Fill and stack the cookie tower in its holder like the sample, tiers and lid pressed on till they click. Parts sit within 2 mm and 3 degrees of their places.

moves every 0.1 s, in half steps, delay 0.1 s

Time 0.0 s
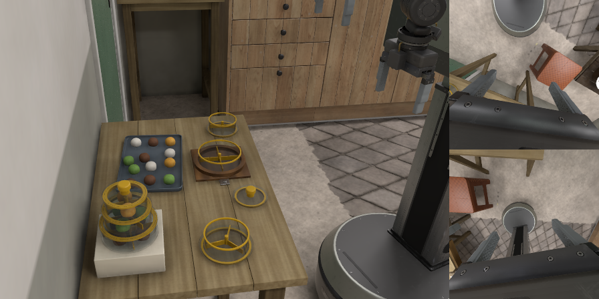C534 R574592550500600500457500590110e553515609 L603618482500600500543500410110e622531427

hold
B503500496
B511500485
B523499470
B535499455
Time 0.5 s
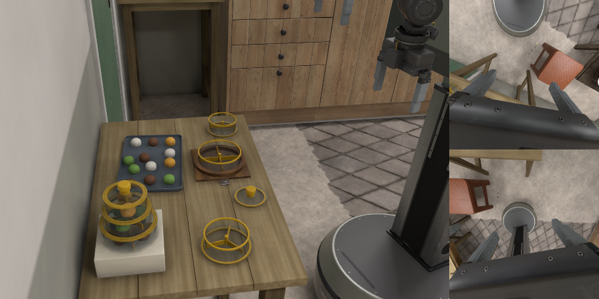C534 R572592551499600500459500591110e552515610 L600618483499600500541500409110e619531427

R489504502 L489502502 B546498443
B552497434
B557496426
B560496423
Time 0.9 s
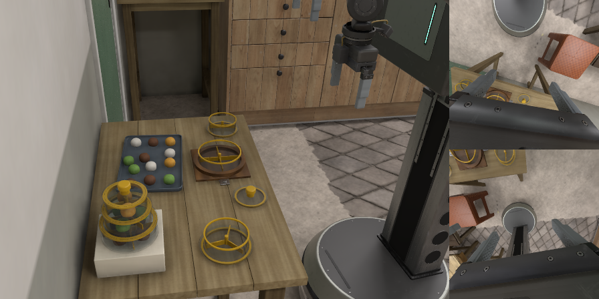C534 R554592561500600500475500597110e546515622 L570618489500600500525500403110e585531430

L501500504 B560496425
R502500502 B558496427
B551497434
B544497443
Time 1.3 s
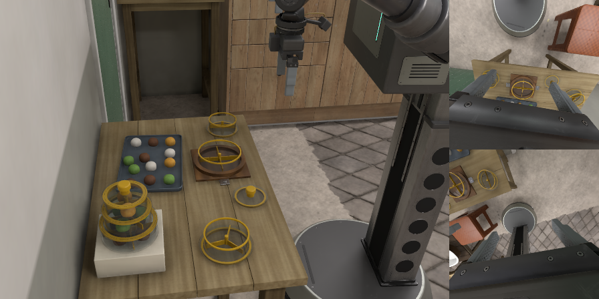C534 R536592578500600500496500600110e542515639 L536618504500600500504500400110e537531443

B534498457
R509496498 L509496498 B523499471
B511499487
L506498493
